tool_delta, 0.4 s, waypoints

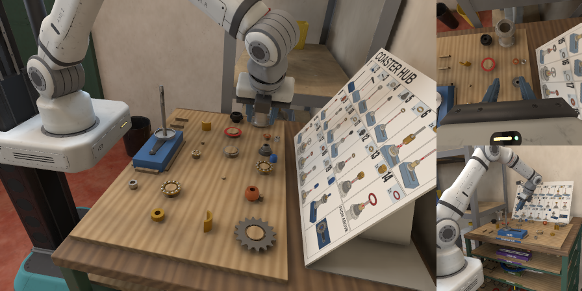R 111 270 573, 9 86 49, 98 1 -20, 42. Camera 1241, 2 52 85, 100 -4 0

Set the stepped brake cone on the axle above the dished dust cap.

R481524538499500500500
